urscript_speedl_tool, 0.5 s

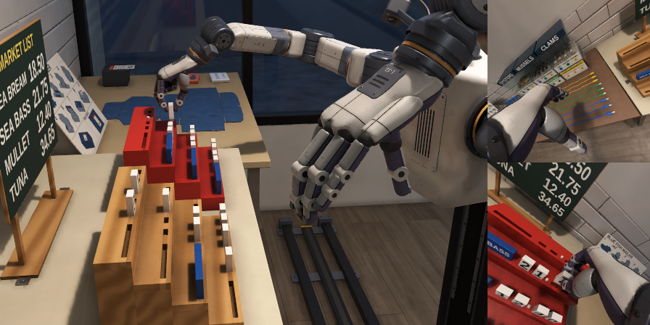R -193 434 1404, -12 99 -2, -99 -12 -11, 7, tips 15 35 124, 24 58 125, 6 58 125, -10 42 56, -22 42 51. L 111 255 519, 0 100 0, 95 0 31, 96, tips 15 12 123, 21 -106 124, 4 -106 125, -13 -107 122, -28 -104 102. Camera 620, 0 39 92, 100 1 0

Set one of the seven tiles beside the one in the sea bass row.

speedl(in_tool([-0.003, -0.003, 0.031, 0.00, 0.00, 0.00]), a=5) # right
rq_move(255) # right
set_thumb([0.000, 0.000, 0.000]) # right
set_index([0.000, 0.000, 0.000]) # right
set_middle([0.000, 0.000, 0.000]) # right
set_ring([0.000, 0.000, 0.000]) # right
set_little([0.000, 0.000, 0.000]) # right
speedl(in_tool([0.000, 0.000, 0.000, 0.00, 0.00, 0.00]), a=5) # left
rq_move(0) # left
set_thumb([0.000, 0.000, 0.000]) # left
set_index([0.000, 0.000, 0.000]) # left
set_middle([0.000, 0.000, 0.000]) # left
set_ring([0.000, 0.000, 0.000]) # left
set_little([0.000, 0.000, 0.000]) # left
